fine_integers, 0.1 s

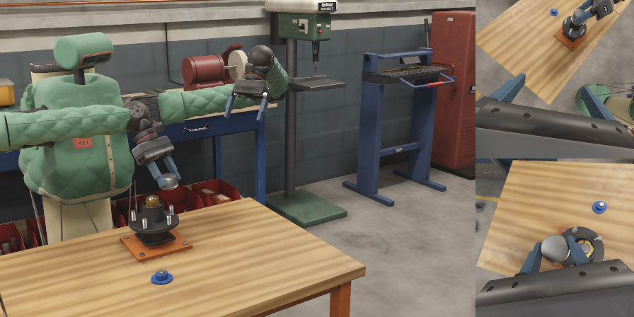R 747 -4 1002, 55 19 -81, 32 -95 -1, 48. L 667 313 1124, 24 -53 -81, -92 -40 -1, 110. Base. Camera 2041 -669 1515, -78 55 -30, 58 82 -2
74672,-388,100230,-28562,-4654,-9178,4827,66663,31341,112434,22672,-14921,7442,11000,0,0,0

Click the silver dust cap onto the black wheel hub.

75259,-4688,100811,-28893,-3933,-9320,3832,66669,31331,112424,22674,-14918,7436,11000,-2,-3,0
